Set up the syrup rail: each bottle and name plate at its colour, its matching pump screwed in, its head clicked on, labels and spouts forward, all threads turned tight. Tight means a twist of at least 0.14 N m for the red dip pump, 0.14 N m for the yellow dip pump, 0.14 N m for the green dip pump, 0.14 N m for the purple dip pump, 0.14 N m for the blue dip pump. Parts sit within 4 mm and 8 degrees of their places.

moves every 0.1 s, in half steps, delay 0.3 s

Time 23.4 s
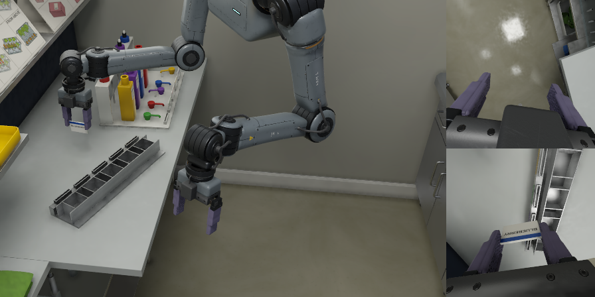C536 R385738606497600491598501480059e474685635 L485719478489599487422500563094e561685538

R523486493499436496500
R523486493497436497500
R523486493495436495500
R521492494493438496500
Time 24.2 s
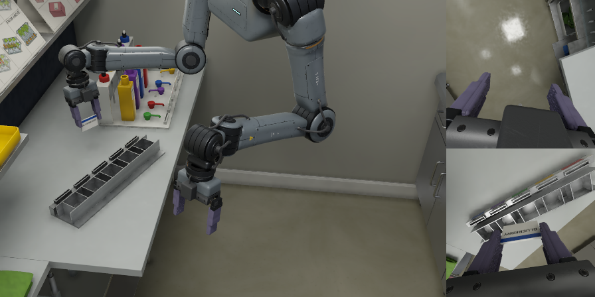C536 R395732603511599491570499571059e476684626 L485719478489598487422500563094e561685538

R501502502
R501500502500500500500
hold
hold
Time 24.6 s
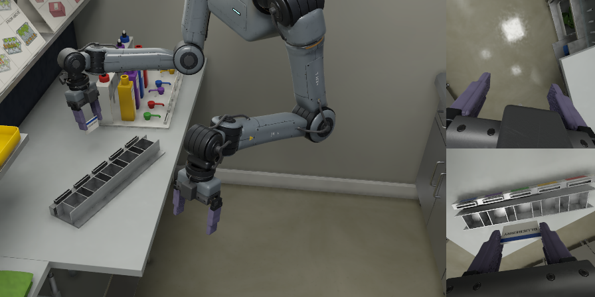C536 R397733602515599491552500586059e475683624 L485719478489599487422500563094e561685538

R499508498e501508504 L500508500e500508500
R500520500e501522504 L500520500e500520500
R501534502e502534501 L500534500e500534500
R500544500e500540500 L500544500e501540502
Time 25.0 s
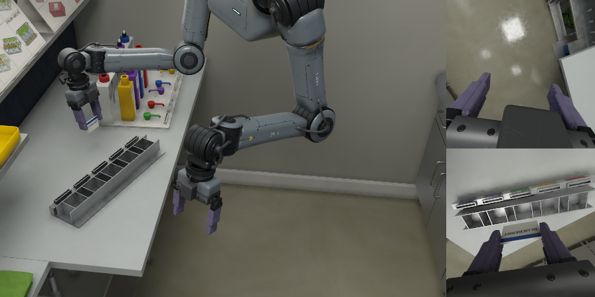C536 R397733603515598491551500586059e475683624 L485719478489599487422500563094e561685538

R499552498e501542502 L500550500e499542504
R500548500e501542502 L500550500e499542504
R500542500e502542501 L500544500e501540502
R500540500e502540499 L500538500e502540499
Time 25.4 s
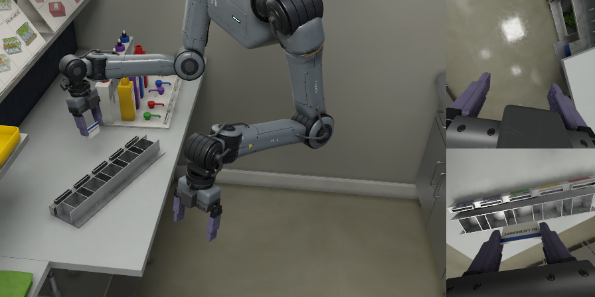C536 R397741603515598491552500586059e475690625 L485726478489599487422500563094e561691538

R500538500e502540499 L500538500e502540499
R500538500e501540498 L500538500e499540498
R500540500e500540500 L500540500e500540500
R500540500e500540500 L500538500e500540500
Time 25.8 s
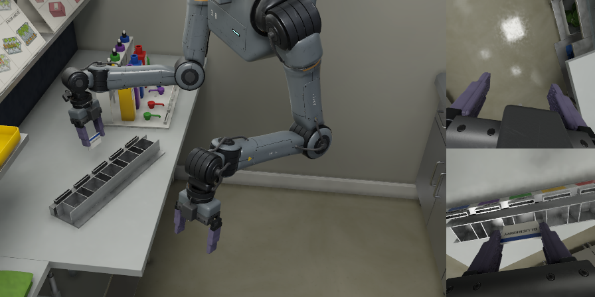C536 R397751603515599491552500586059e475699625 L485737478489599487422500563094e561700539

R500540500e502540499 L500540500e500540500
R500538500e501540498 L500538500e499540498
R500530500e501540496 L500530500e501540496
R500516500e501528496 L499516498e500530494
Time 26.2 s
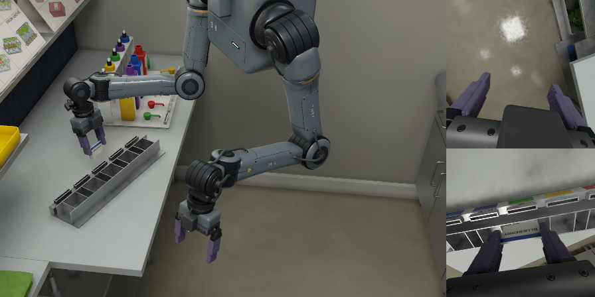C536 R397760603515599491552500586059e475708625 L485745478489599487422500563094e561709539

Re501510498
L500500500
hold
hold
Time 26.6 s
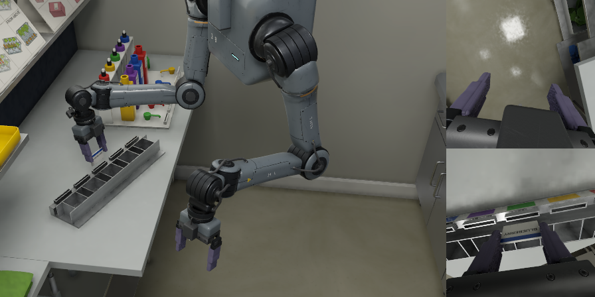C536 R397766603515598491552500586059e475716625 L485752478489598486422500563094e561717538

hold
R488500479
R472498454
R458496433
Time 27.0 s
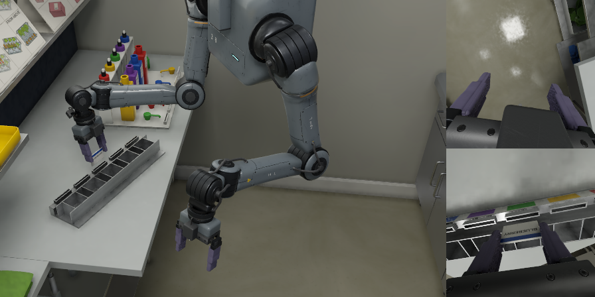C536 R397766603515599491552500586059e475716625 L485752478489599487422500563094e561717538

R452498424498500501500
R450498420
R452498418
R452498420
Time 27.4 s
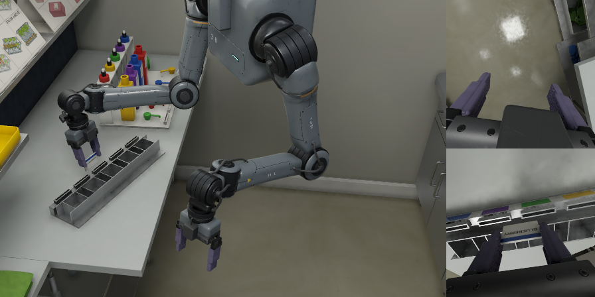C536 R391766594515598492551499586059e468714623 L486752478489599487422500563094e561717538

R455498428
R465506441
R475514457
R487520477
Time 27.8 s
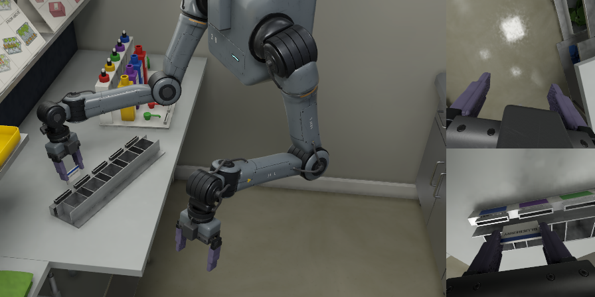C536 R381765576515598491551500586059e453707618 L485752478489598486422500563094e561717538

R494520493
R498514501
R500504500
hold
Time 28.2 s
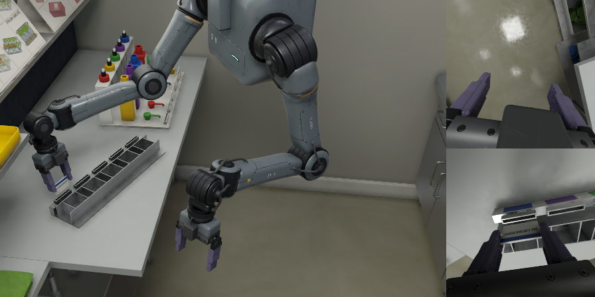C536 R375768566515598491551500586059e444701615 L485752478489598486422500563094e561717538

hold
R503504497500498500500
R503508497
R503510497
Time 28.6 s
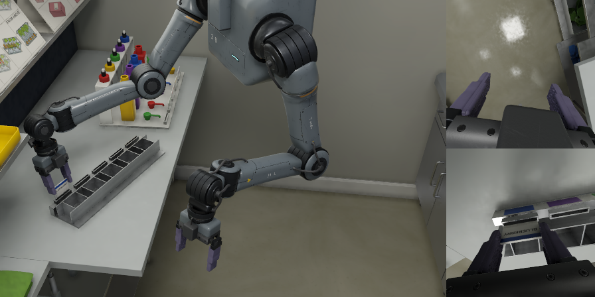C536 R375770566515598491552500586059e443700615 L485752478489599487422500563094e561717538

R501508498
R500506500
R498506501
R496506501
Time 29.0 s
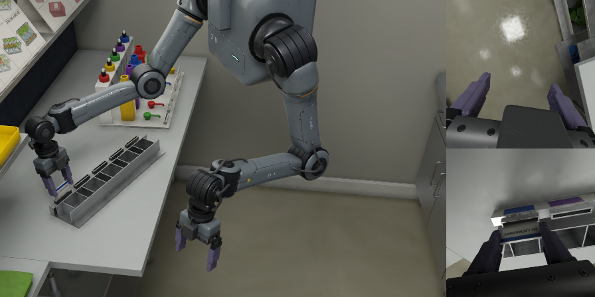C536 R375771566515598491551500586059e443700615 L485752478489599487422500563094e561717538

R497508503
R495508504
hold
R496510501
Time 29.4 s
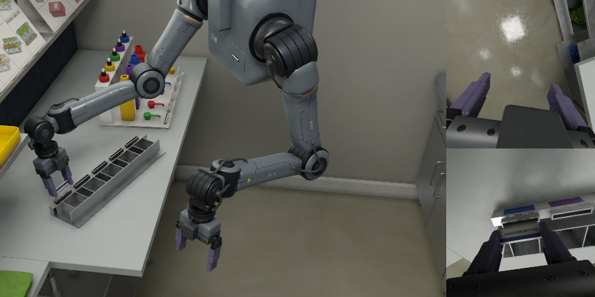C536 R375771566516598490550500586059e442700615 L486752478489599487422500563094e561717538

R498512501
R500516500
R503520497
R503526497
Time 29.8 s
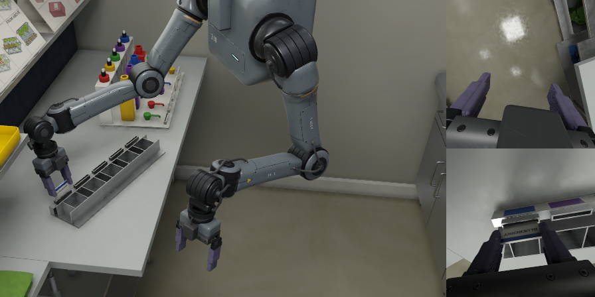C536 R375772566516598491550500586059e442699615 L486752478489599487422500563094e561717538

R505532496
R507530496
hold
hold
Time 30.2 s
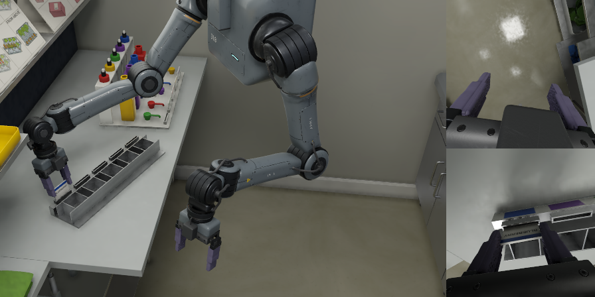C536 R374772567515598491551500586060e441699615 L485752478489599487422500563094e561717538

hold
R512510492
R512496492
R509492495
R499494502
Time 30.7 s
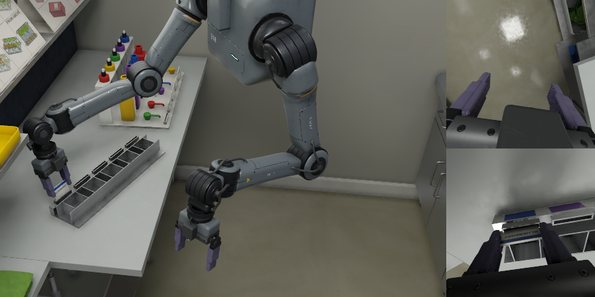C536 R373773567515599492551500586059e441699615 L485752478489599487422500563094e561717538

R493498506
R499504502
R503508497
R500508500
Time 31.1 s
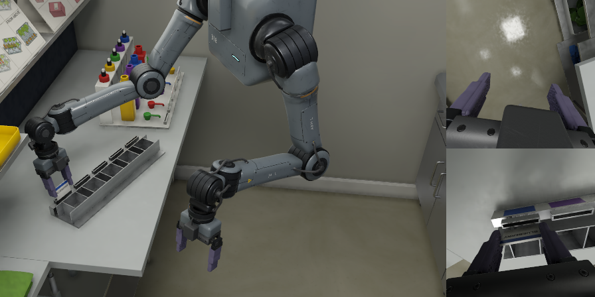C536 R375772566515598491551500586059e442700615 L486752477489599487422500563094e561717538

R497504503
R495504504
R495504504501500502500
R495504504
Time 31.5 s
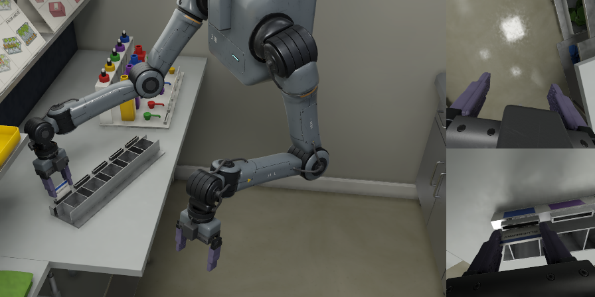C536 R375773566515598491551500586059e442699615 L486752478489599487422500563094e561717538

R497506503
R499508502
R501512502
R501516502
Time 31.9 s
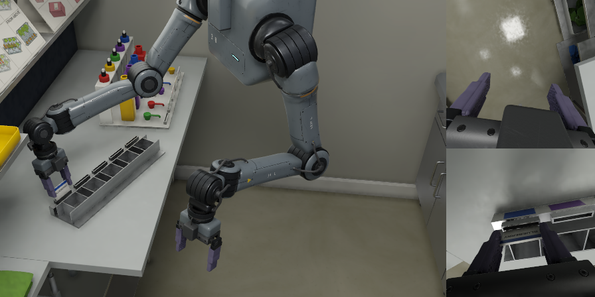C536 R374773566516598491551500586059e441699615 L486752478489599487422500563094e561717538

R501524502
R502528501
R506528500
hold
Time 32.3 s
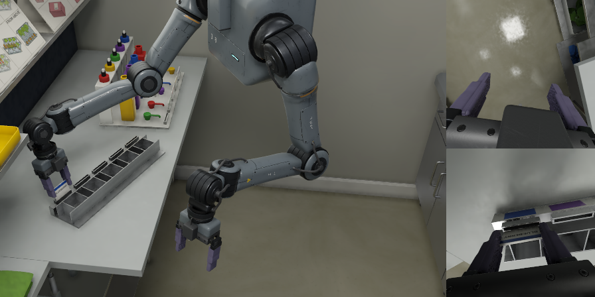C536 R374773566516598491551500586060e441698615 L485752478489599487422500563094e561717538

hold
R512510499
R512498499
R510494497
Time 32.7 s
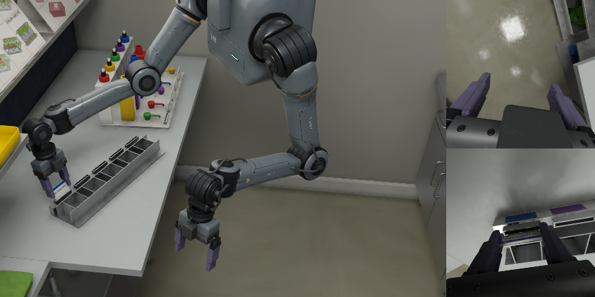C536 R373774567515598491551500586060e440698616 L485752478489599487422500563094e561717538

R500492500
R496496501
R500504500
R502508499
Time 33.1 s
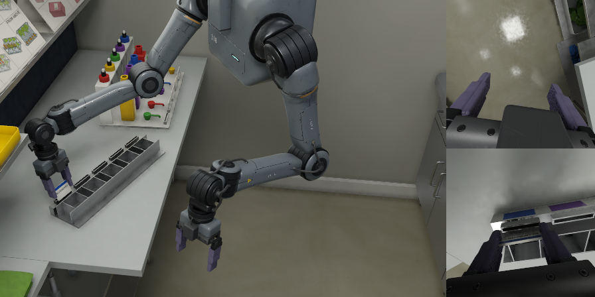C536 R375773566515599491551500586059e441699616 L486752478489599487422500563094e561717538

R498506501
hold
R494502502
hold
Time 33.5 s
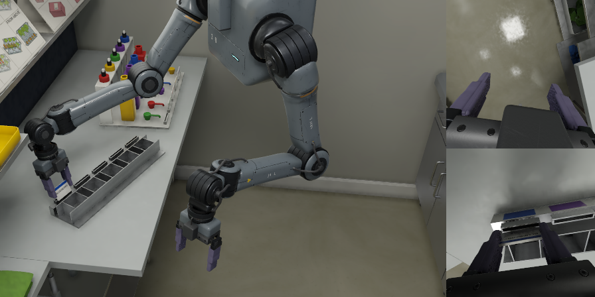C536 R374774567515598491551500586059e441699616 L486752478489599487422500563094e561717538

R497500503
R499502502
R499504502
R500508500
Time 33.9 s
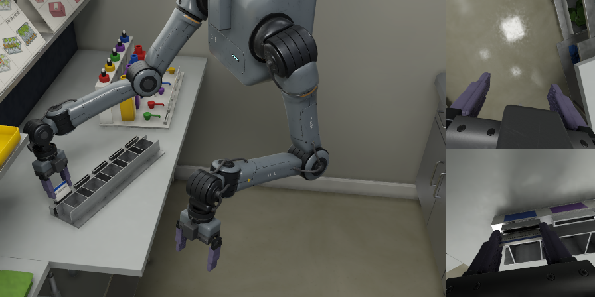C536 R374774567515598491551500586059e440698616 L486752478489599487422500563094e561717538

R502512499
R501516502
R499516502
R497512505
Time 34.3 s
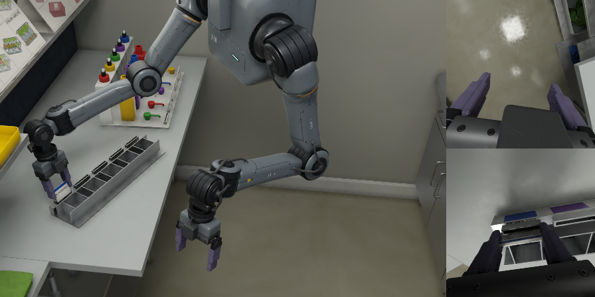C536 R374775566515598491551500586059e440698616 L486752478489599487422500563094e561717538

R495508505
hold
hold
R493480506
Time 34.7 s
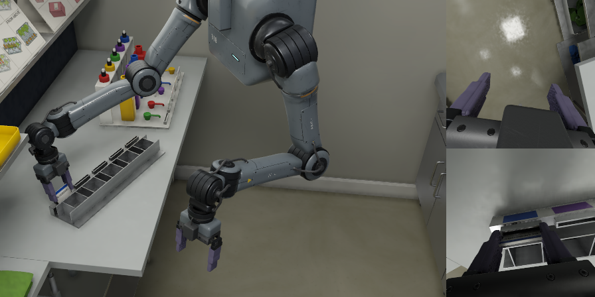C536 R374777566516598491551500586059e439698615 L486752477489598486422500563094e561717538

R494460508501498504500
R504462515504498507500
R515480525508500512500
R527494542514502521500
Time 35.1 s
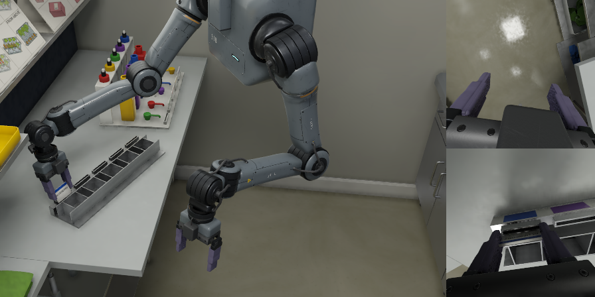C536 R374774567515599491551500586059e440698616 L486752478489599487422500563094e561717538

R531498558518502528500
R534500561519500530500
R533500557519500530500
R527500542513500523500
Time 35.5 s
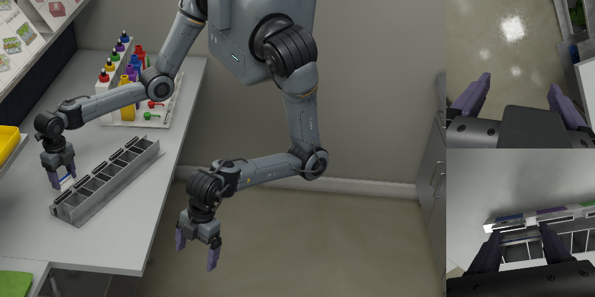C536 R377770574502600499551500586059e449706622 L485752478489599487422500563094e561717538

R518500528508500514500
R508500514504500507500
hold
hold
